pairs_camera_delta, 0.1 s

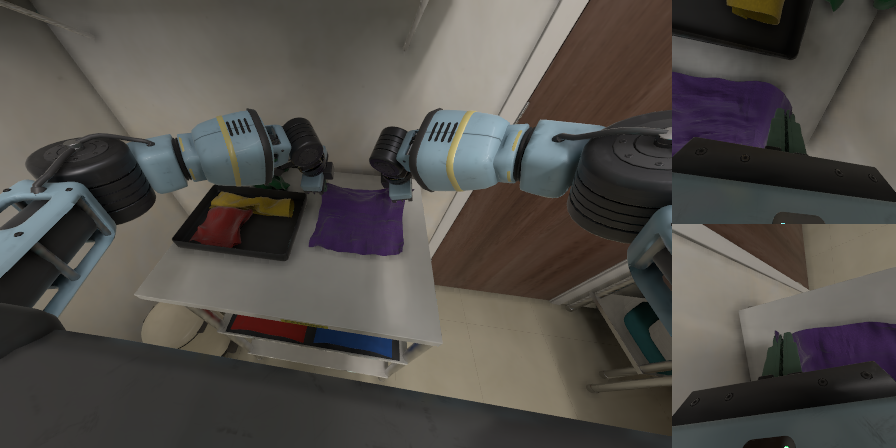R 195 -87 619, 42 26 87, -6 96 -26, 2. L -37 -108 648, 15 26 95, 11 -96 25, 2. Base. Head 8 50. Camera 519, 0 -65 -76

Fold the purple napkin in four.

R: position x=-4 y=+19 z=-11 rotation rx=+1.5 ry=+0.1 rz=-0.7 grip=-2 | L: position x=-5 y=+18 z=-13 rotation rx=+2.0 ry=+0.0 rz=+0.0 grip=+1 | base forward=+0 left=+0 turn_left=+0.0
